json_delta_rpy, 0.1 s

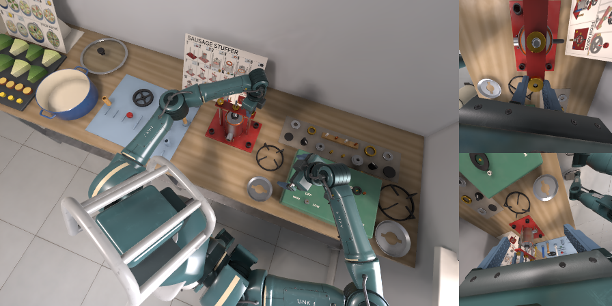R 441 -185 326, 10 41 -91, -100 2 -10, 110. L 600 86 237, 0 1 -100, 100 4 0, 28. Base. Camera 125 -139 1081, 29 20 -93, 61 -80 2

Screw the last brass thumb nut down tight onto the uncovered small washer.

{"left": {"rotation": {"roll": -0.1, "pitch": 0.1, "yaw": -12.3}, "grip": 0.02}}
